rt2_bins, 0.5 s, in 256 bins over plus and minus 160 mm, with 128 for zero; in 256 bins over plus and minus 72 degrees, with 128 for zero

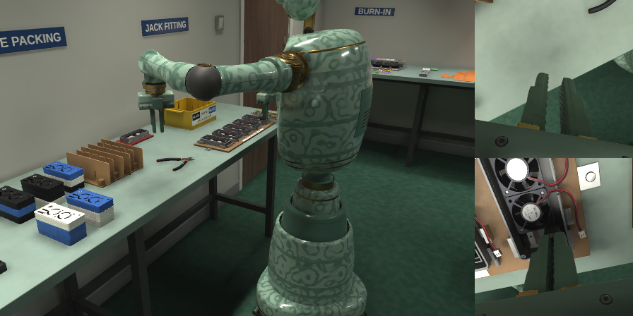R 388 -364 43, 0 -2 -100, -5 -100 2, 3. L 441 410 193, 1 0 -100, -72 -70 -1, 13. Base. Camera -357 1397 607, 42 -82 -38, -89 -46 0

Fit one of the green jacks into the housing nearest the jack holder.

0 128 128 128 128 128 128 224 128 128 128 128 128 128 224 128 128 128
